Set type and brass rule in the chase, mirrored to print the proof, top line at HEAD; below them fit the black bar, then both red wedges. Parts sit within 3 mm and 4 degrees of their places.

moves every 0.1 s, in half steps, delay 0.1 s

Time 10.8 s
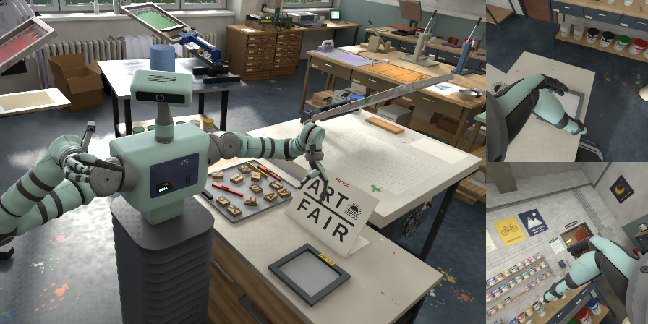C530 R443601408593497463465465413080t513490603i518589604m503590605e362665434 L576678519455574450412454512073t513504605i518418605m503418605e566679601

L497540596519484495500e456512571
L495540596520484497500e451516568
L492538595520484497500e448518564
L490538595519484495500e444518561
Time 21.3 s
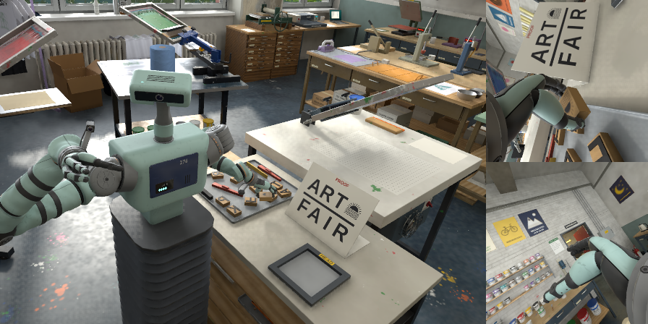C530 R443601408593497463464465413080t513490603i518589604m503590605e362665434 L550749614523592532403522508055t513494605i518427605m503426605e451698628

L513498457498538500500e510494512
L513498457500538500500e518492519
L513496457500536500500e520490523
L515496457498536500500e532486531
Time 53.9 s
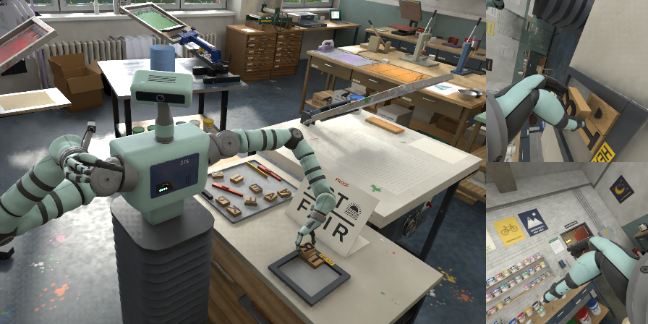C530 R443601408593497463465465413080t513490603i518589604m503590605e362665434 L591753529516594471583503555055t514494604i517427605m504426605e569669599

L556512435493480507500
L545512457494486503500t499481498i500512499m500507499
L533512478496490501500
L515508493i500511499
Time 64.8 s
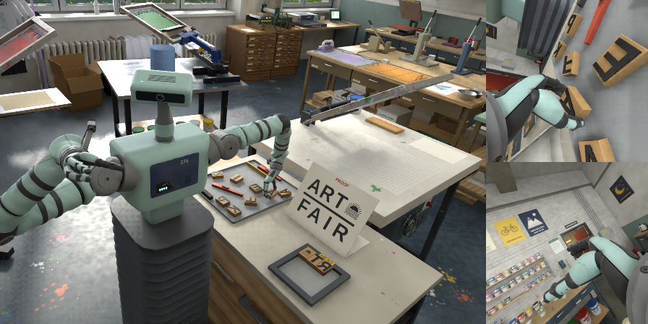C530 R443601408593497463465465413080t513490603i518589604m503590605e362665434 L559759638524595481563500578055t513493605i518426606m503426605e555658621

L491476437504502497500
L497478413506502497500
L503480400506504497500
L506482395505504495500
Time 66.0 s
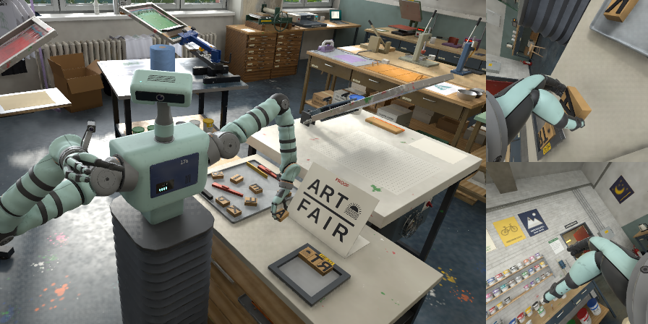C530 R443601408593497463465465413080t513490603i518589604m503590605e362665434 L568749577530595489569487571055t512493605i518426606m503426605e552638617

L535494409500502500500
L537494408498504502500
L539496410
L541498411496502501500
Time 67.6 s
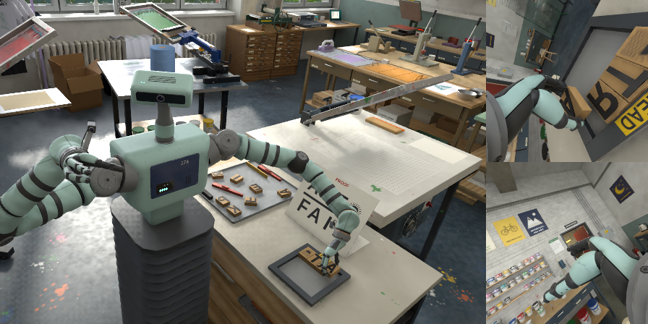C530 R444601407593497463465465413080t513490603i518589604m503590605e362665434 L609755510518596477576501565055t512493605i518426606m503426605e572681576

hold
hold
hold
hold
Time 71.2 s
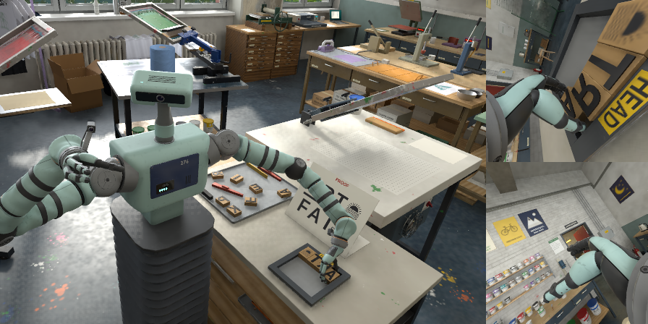C530 R443601408593497463465465413080t513490603i518589604m503590605e362665434 L609764511522594475577499564066t512499605i518421606m503421605e571686575

L498494500509498494500
L498490498516498489500t501503499
L496490499518498485500t501503499
L498490500515500483500
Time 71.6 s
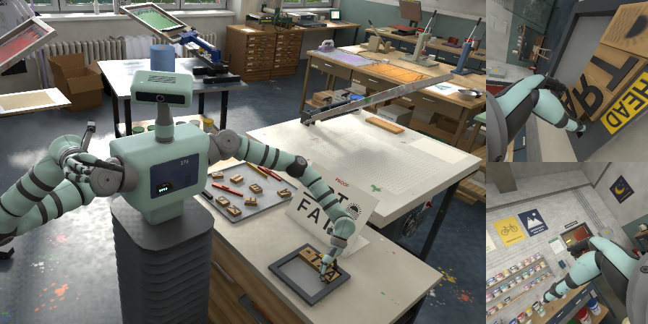C530 R443601408593497463465465413080t513490603i518589604m503590605e362665434 L610763511527595482576491565067t513500605i518421606m503421605e572683575

L505492505510500490500t500499500
L510496512
L513496516
L513498514t499499500
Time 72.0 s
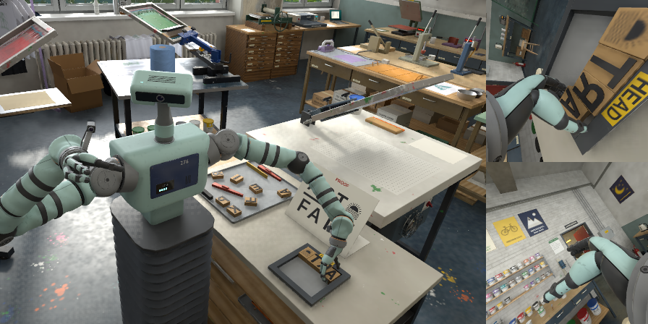C530 R443601408593497463465465413080t513490603i518589604m503590605e362665434 L611762512534593489574480564068t513502604i518421606m503420605e573680575

L510498510
L505496507
hold
Lm501501500
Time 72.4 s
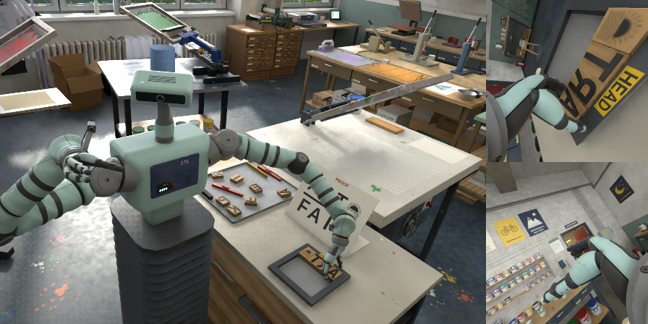C530 R443601408593497463465465413080t513490603i518589604m503590605e362665434 L613762514534593489574480564069t513501604i518419605m503420605e572680575

Lm501502500
Li500503500
hold
L496490501
L494482499i500503500
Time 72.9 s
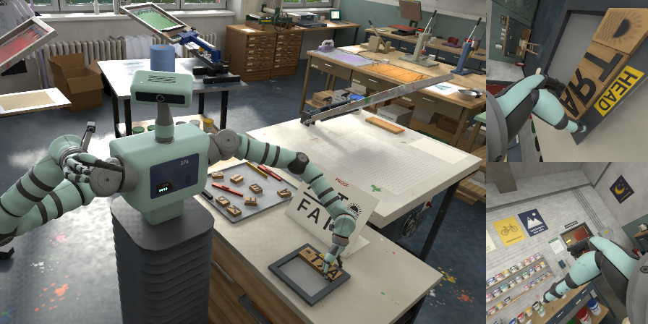C530 R443601408593497463465465413080t513490603i518589604m503590605e362665434 L613762514534593489574480564068t513501604i518420605m504420605e572680575

L496472501
L496466501t500496500m500503500
L487472506498496502500t500491500m500508500
L478480516497490505500t500487500m499512500
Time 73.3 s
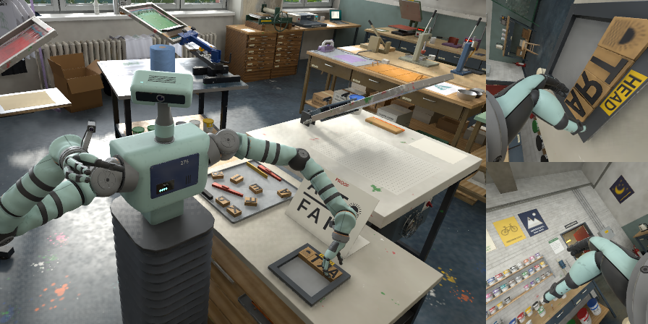C530 R443601408593497463465465413080t513490603i518589604m503590605e362665434 L613757514534593489574480564066t513500604i518422605m504422605e573676578

L471484532495482509500t500487500i500499500m499512500
L464486547494476513500t500488500m500512500
L459486556493470516500t500490500m500513500
L458488560491468516500t500491500m500508500
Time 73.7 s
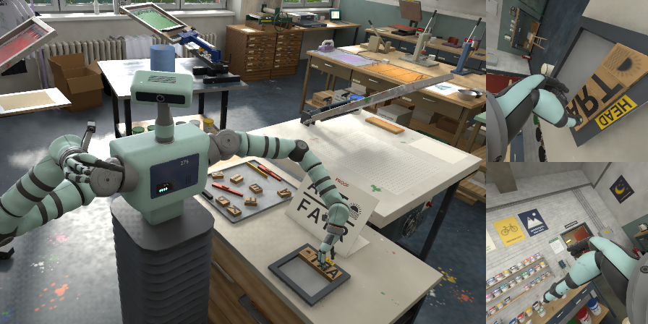C530 R443601408593497463465465413080t513490603i518589604m503590605e362665434 L605754522529595491564488576042t513484604i518422605m503437606e571669592

L458488562491468516500t500493500m500506499
L460488562491470516500t500500499i500505500m500501499
L462490562488470514500t501494498i500511500m500504498
L462492562488468512500t500498500i500505500m500501500
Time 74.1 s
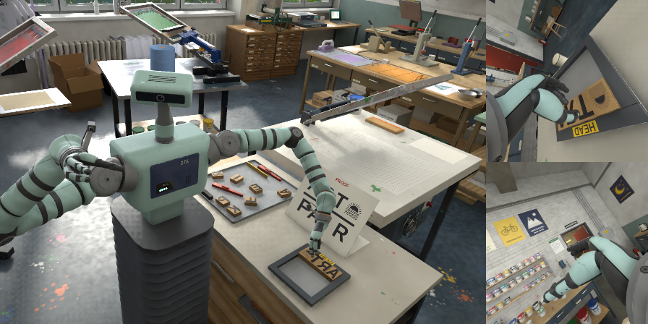C530 R443601408593497463465465413080t513490603i518589604m503590605e362665434 L596752536520597490544500590031t513478604i518424605m503444605e565662607

L463490564488470512500t500499501i500507500
L463490564488470512500t499500501i500509500
L463492564488470510500i500512500
L464494563488470510500i500512500
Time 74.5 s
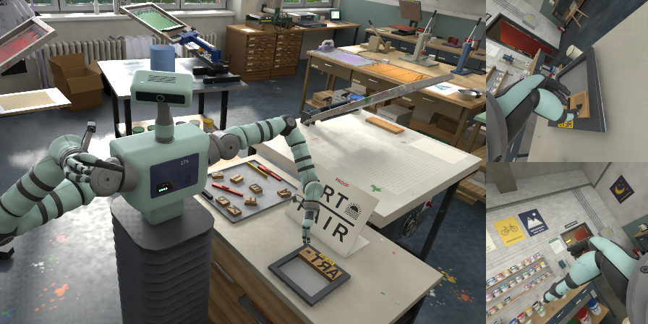C530 R443601408593497463465465413080t513490603i518589604m503590605e362665434 L589750548515598486523510597025t513476604i518433605m503445605e560656615

L466494563488470510500t500498499i500501500m500501500
L467494565487470508500t501489497i500503499m500504499
L469494564487470506500t500501500i500504500m500500501
L471494564489470504500t500498500i500505500m500501500
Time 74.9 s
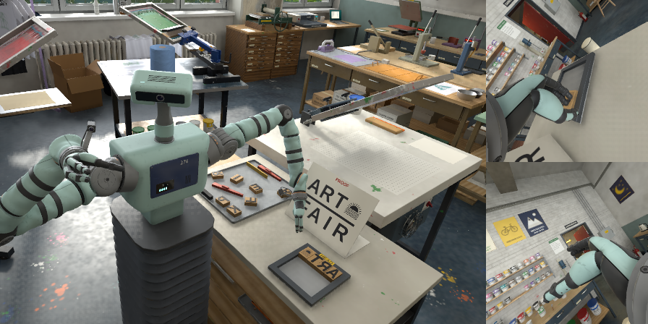C530 R443601408593497463465465413080t513490603i518589604m503590605e362665434 L581749562512597480500520598017t513473604i518441605m503447605e555647617

L471496566489470504500t501493498i500508498m500503499
L471496566489470504500t500503501i500501500m500499500
L471496568489468504500
L471496566489468504500
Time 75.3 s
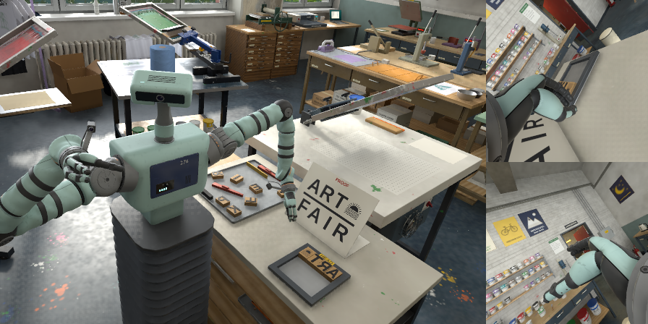C530 R443601408593497463465465413080t513490603i518589604m503590605e362665434 L574749578515596475474528592010t513470603i518447604m503448605e554642616

L473496566491470504500
L473498566491472504500
L473498566491470504500t500501500
L473498566492470503500
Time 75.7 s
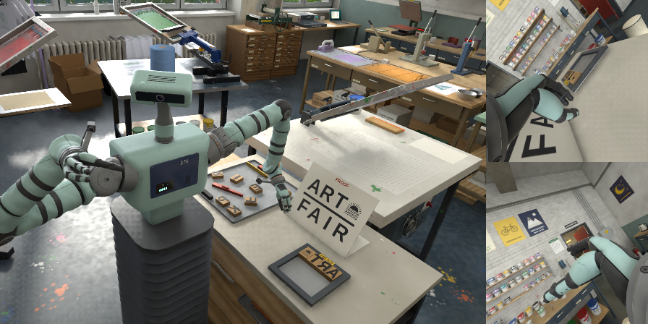C530 R443601408593497463465465413080t513490603i518589604m503590605e362665434 L568748591518594472455533583016t513475604i518446605m503446605e553643618

L473498566494470503500
L473498566494470503500
L475498565494472501500
L475498565494472501500
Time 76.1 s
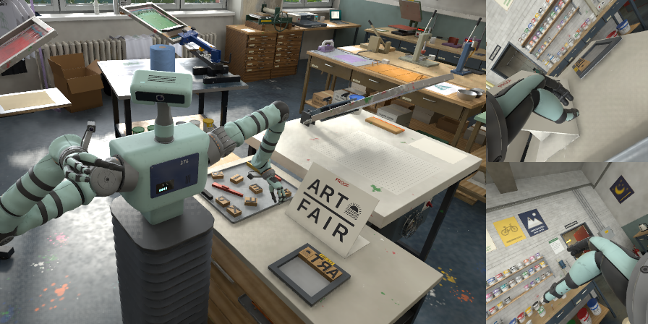C530 R443601408593497463465465413080t513490603i518589604m503590605e362665434 L562748608523593472435536566017t513475604i518446605m503446605e551647623

L475498565494470503500
L477498565495470505500
L477500565495472505500
L477500567497470505500
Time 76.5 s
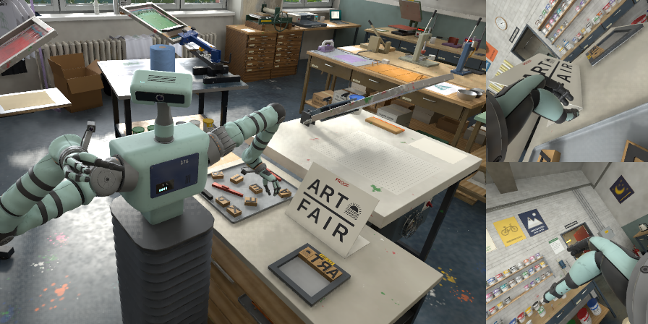C530 R443601408593497463465465413080t513490603i518589604m503590605e362665434 L557748621526593473422537551017t513475604i518446605m503446605e549650627

L479498565497470505500
L479500565497470505500
L481500566497470505500
L481500566495470507500
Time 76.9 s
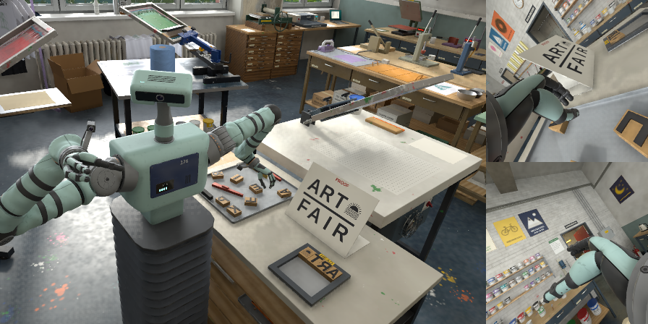C530 R443601408593497463465465413080t513490603i518589604m503590605e362665434 L553749636528593476411535530017t513475604i518446605m503446605e545654631

L481502566495470507500
L484502568495470507500
L486500568495470507500
L486502568495470507500
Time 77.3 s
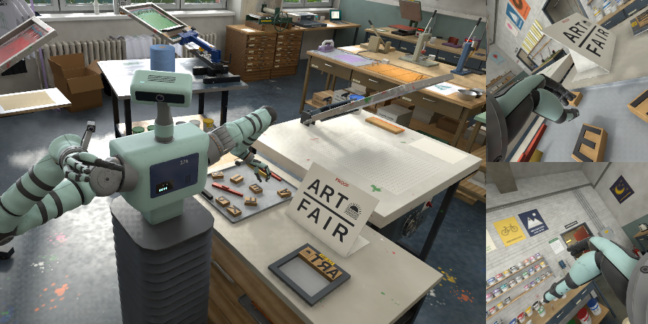C530 R443601408593497463465465413080t513490603i518589604m503590605e362665434 L548749653528593478405530505017t513475604i518446605m503446605e540658636

L486504568495470507500
L488504567495470507500
L490504569494470509500
L490504571494468509500e489518508
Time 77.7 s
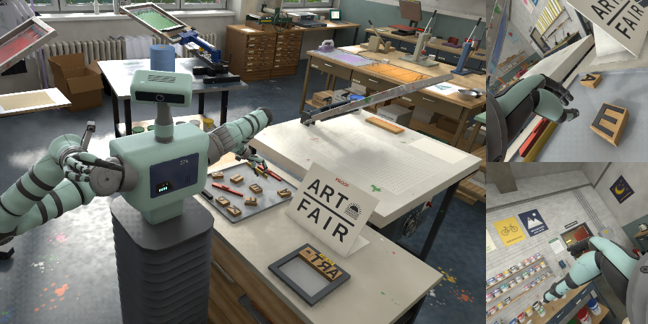C530 R443601408593497463465465413080t513490603i518589604m503590605e362665434 L545751667528594479405525485017t513475604i518446605m503446605e537661638

L490504571493468507500e486524511
L492506568493470507500e484522511
L494506570491468508500e484524511
L496506570491468506500
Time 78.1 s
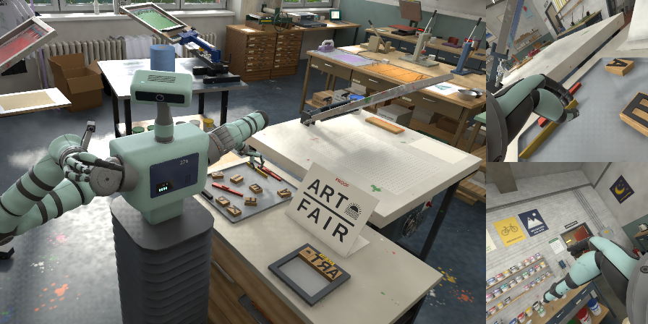C530 R443601408593497463465465413080t513490603i518589604m503590605e362665434 L543752685527594479410516459017t513475604i518446605m503446605e532667641

L497508565493470505500
L498508559495474505500
L502510544496480503500
L507510527498488500500
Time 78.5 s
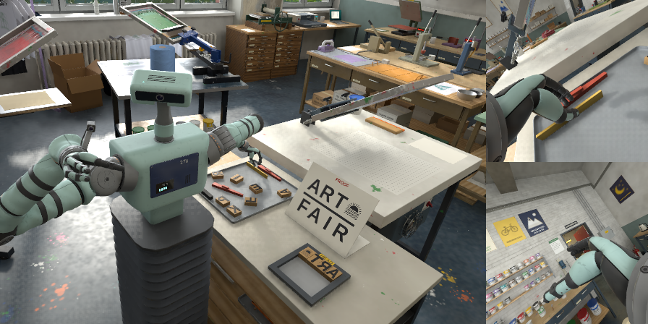C530 R443601408593497463465465413080t513490603i518589604m503590605e362665434 L542754698528593478419510442017t513475604i518446605m503446605e528672643

L508504511500494500500
hold
L502496498
hold
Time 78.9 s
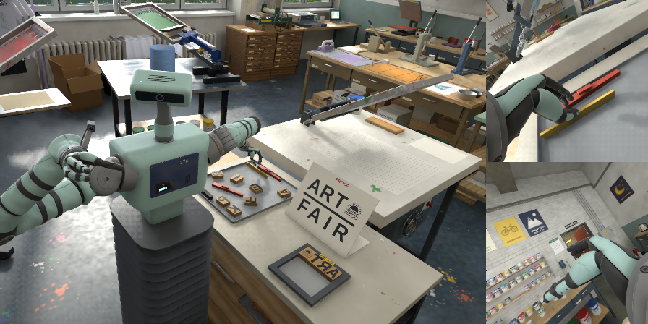C530 R443601408593497463465465413080t513490603i518589604m503590605e362665434 L543756702529593478423509437017t513475604i518446605m503446605e526674644

hold
hold
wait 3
L503510495500500502500
L503524495
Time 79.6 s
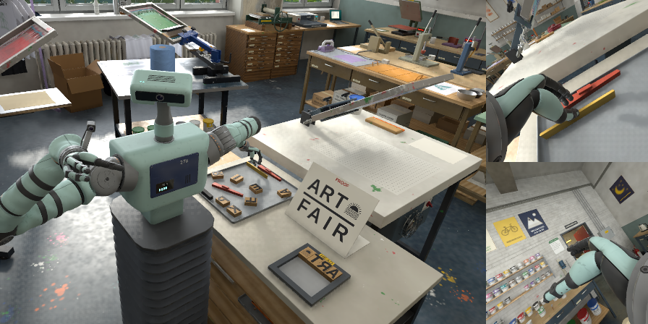C530 R443601408593497463465465413080t513490603i518589604m503590605e362665434 L543756702529593478423509437017t513475604i518446605m503446605e526674644

L502528498
L500528498t500497500i500502500m500503500
L500520498t500495500i500504500m500505500
L500510498i500504500m500505500
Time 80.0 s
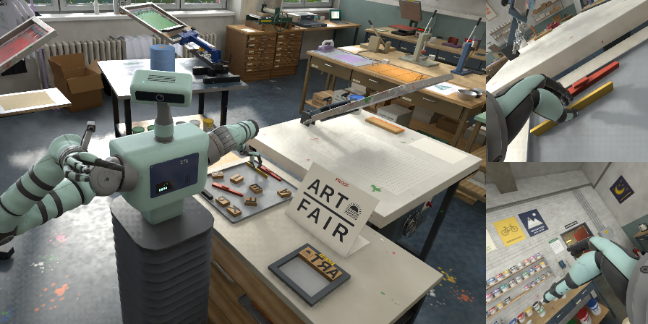C530 R443601408593497463465465413080t513490603i518589604m503590605e362665434 L543763701528593478423509437015t513474604i518446605m503447605e524679644

L500504498t500495500i500504500m500505500
Lt500496500i500504500m500505500
Lt500496500i500504500m500505500
Lt500495500i500505500m500501500
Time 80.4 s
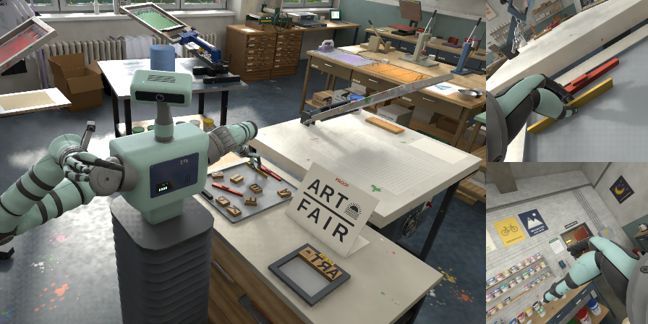C530 R443601408593497463465465413080t513490603i518589604m503590605e362665434 L543764701528593478423509437005t513469605i518451605m503453606e523680644

Lt500501500i500505500
Lt500497499i500502499m500503499
Lt501492497i500504498m500505498
L500488500t501486495i500505497m501506498
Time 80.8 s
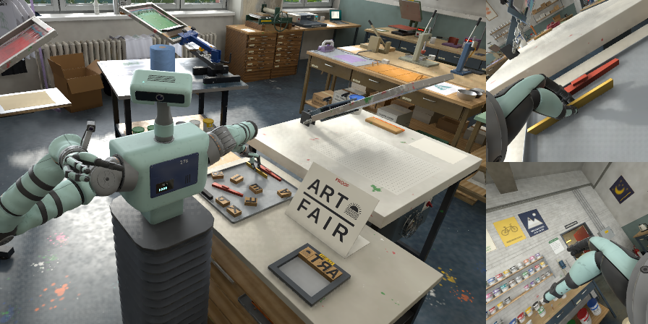C530 R443601408593497463465465413080t513490603i518589604m503590605e362665434 L543764701528593478423509437003t513470605i518454606m503454606e523680644

L500476500t501486495i499506497
L502462498i499507497
L499452494
L491456481502500498500
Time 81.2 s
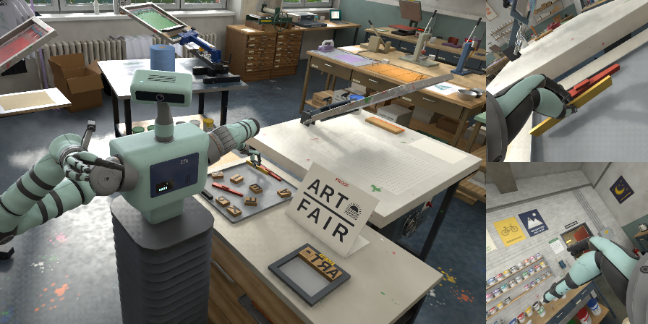C530 R443601409593497463465464414080t513490603i518589604m503590605e362665434 L543759701528594479423509437002t513468604i517454605m504454606e525677644

L481468463503500495500
L478474435505500491500
L478476412505500485500
L482478398505502483500
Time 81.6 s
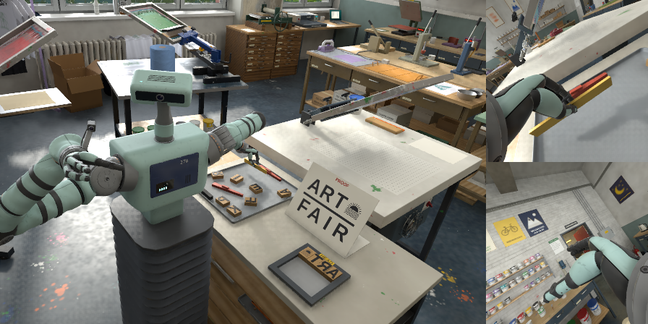C530 R443601408593497463464465414080t513490603i518589604m503590605e362665434 L539752688535592483425517437002t513468604i517454605m504454606e533666641

L485480393505502483500
L489482392505502483500
L493484394505504483500
L498486395505504485500
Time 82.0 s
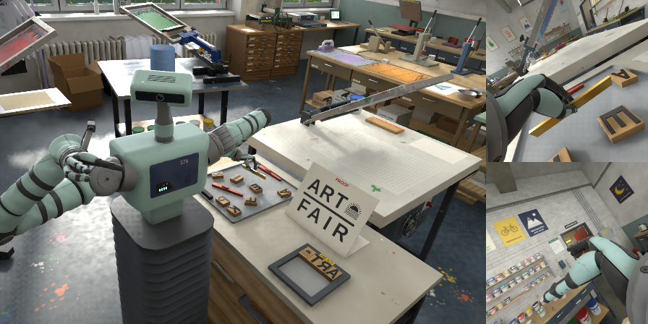C530 R443601408593497463464465413080t513490603i518589604m503590605e362665434 L537749668545588487427528438002t513468604i517454605m504454606e536662639

L500488396505502485500e507508495
L504490396505502485500
L506490397504504487500
L508490399504504489500
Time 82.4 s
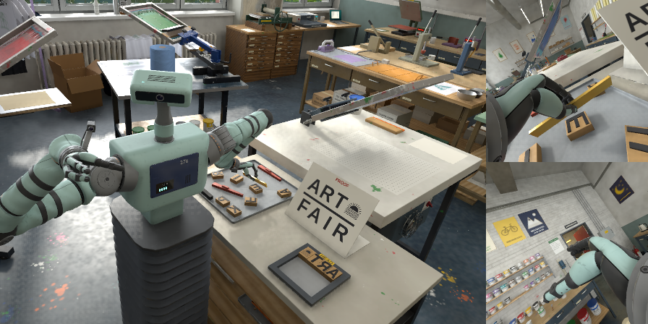C530 R443601408593497463464465413080t513490603i518589604m503590605e362665434 L537746643555583492430540441002t513468604i517454605m504454606e538663638

L510492399504502489500
L515494400503502491500
L517496400501502494500
L519496401501502494500
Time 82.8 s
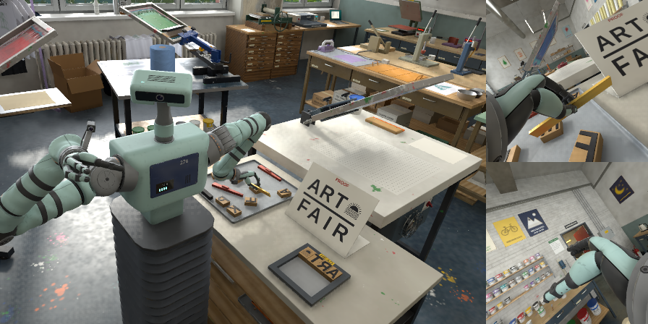C530 R443601408593497463465465413080t513490603i518589604m503590605e362665434 L541745620559580494432546443002t513468604i517454605m504454606e536668639

L521494401
L523496400e454552518
L523496402500502498500e438568517
L524494404500502500500e431580510
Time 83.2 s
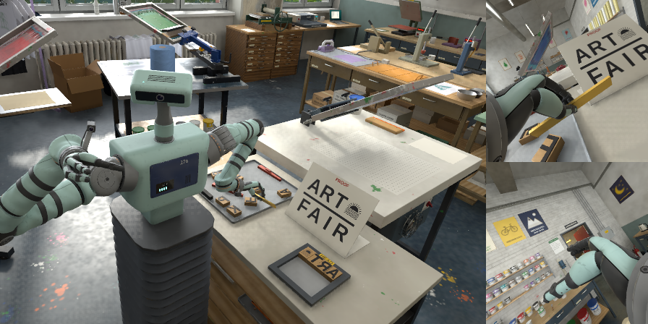C530 R443601408593497463465465413080t513490603i518589604m503590605e362665434 L545745601560580495433547443002t513468604i517454605m504454606e529676642

L525496400498500502500e383606506
L528498404496500503500t502487496i500506498m500506497e339626486
L529496412497500505500e384620456
L531496411495502507500e461604432
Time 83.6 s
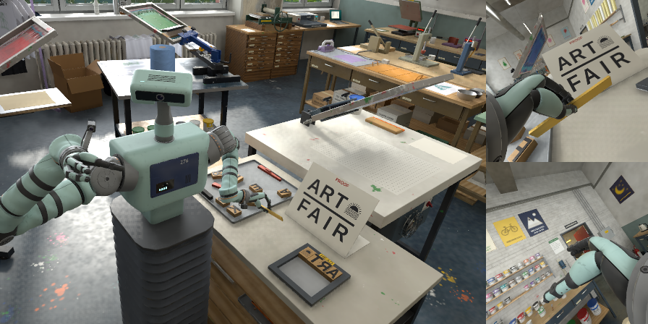C530 R443601408593497463465465413080t513490603i518589604m503590605e362665434 L551745580558581496432545442002t513468605i518453605m504454606e504700642

L536500406493502507500e500596419
L542502405494500509500e516592406
L544502407494498511500e525582398
L545504409494500513500
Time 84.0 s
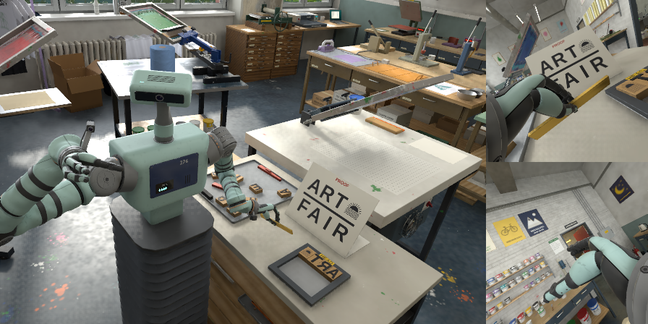C530 R443601408593497463465465413080t513490603i518589604m503590605e362665434 L559746560552585493430538440001t514468605i518453605m504455606e500723624

L547504408493500516500
L551506410493498516500
L553508411493498516500
L558508413491500518500
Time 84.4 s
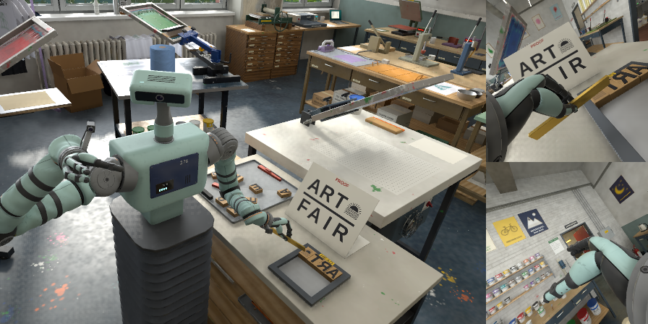C530 R443601408593497463465465413080t513490603i518589604m503590605e362665434 L571749537541591489427525437001t514468605i518453605m504455606e510737594

L560510414491500518500e566500415
L561512422491500518500e566492425
L561512432491500516500
L552514452494500511500t500488495i499507497
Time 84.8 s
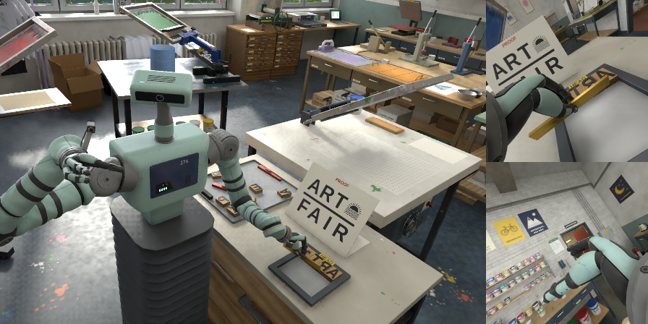C530 R443601407593497463465465413080t513490603i518589604m503590605e362665434 L583752521529594485425513436001t514468605i518453605m504455606e521736580

L540512473495500507500
L521506490
L506500499
hold
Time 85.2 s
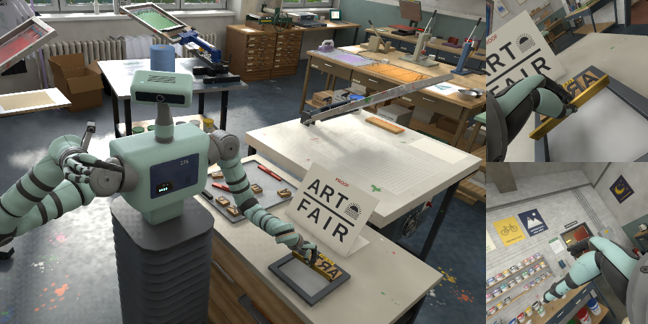C530 R443601407593497463465465413080t513490603i518589604m503590605e362665434 L590755515525595483424508435001t513468604i517453605m504455606e527734572

hold
hold
hold
L501498504
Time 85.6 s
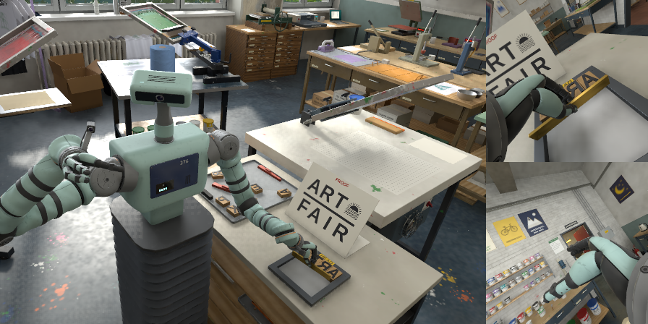C530 R443601407593497463465465413080t513490603i518589604m503590605e362665434 L590755515525595482424508435001t513468604i517453605m504455606e527734572

L499498506
hold
hold
hold
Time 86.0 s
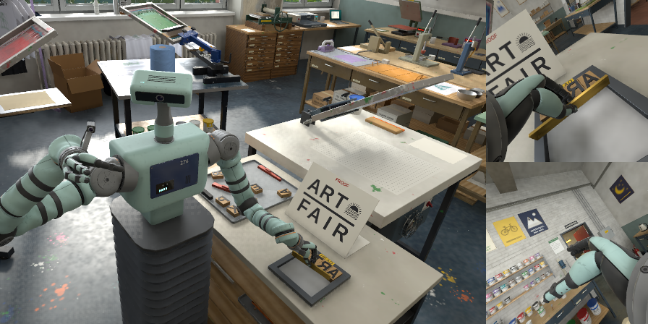C530 R443601408593497463465465413080t513490603i518589604m503590605e362665434 L590755516525595482424508435001t513468604i517453605m504455606e527735573

hold
L498502500502514502500
L496508501503526504500
L498512502502518502500
L499516504
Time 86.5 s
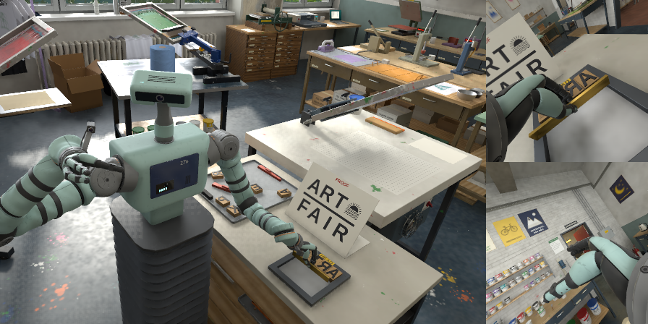C530 R443601407593497463465465413080t513490603i518589604m503590605e362665434 L590757515522596481418508443001t513468604i517453605m504455606e527735575

L500512502
L500504500
L502498498
L502496498
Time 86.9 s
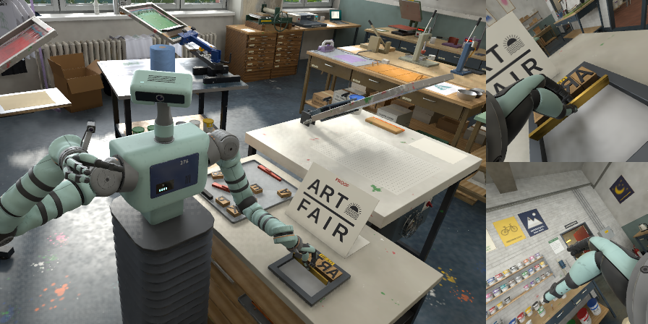C530 R443601407593497463465465413080t513490603i518589604m503590605e362665434 L590760515521596481417508445001t513468604i517453605m504455606e526735576

L502500500498500498500
L500506502495500497500
L498510502495500497500
L498510502495500497500
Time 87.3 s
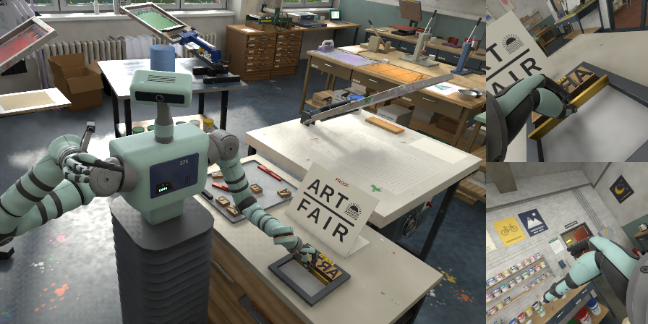C530 R443601408593497463465465413080t513490603i518589604m503590605e362665434 L590761515523595480417508445001t513468604i517453605m504455606e525735576

L499506504
L501504504
hold
L498496502t500487496i500507498
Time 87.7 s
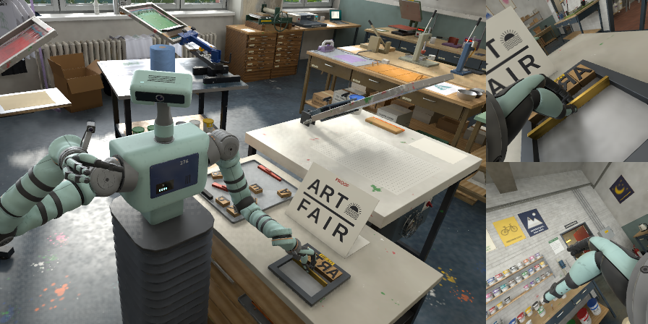C530 R443601407593497463465465413080t513490603i518589604m503590605e362665434 L590763515524595478417508445001t513468604i517453605m504455606e524736577

hold
hold
L500498502t500490497i500505498m500504498
Lt500497499i500502499m500501499
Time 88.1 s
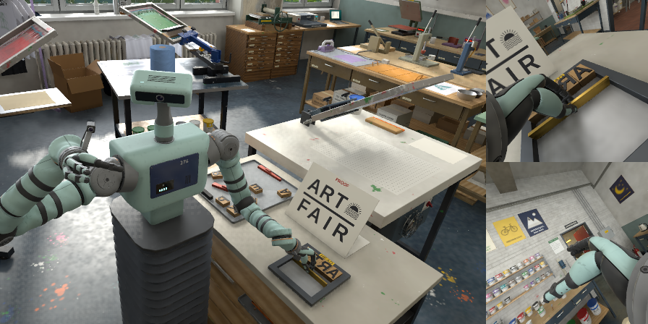C530 R443601407593497463465465413080t513490603i518589604m503590605e362665434 L590763515524595478417508445001t513468605i518453605m504455606e524736577

Lt500501500i500499500m500499500
Lt500501500i500498500m500499500
L498496502t500502500i500498500m500498500
Lt500502500i500497500m500498500
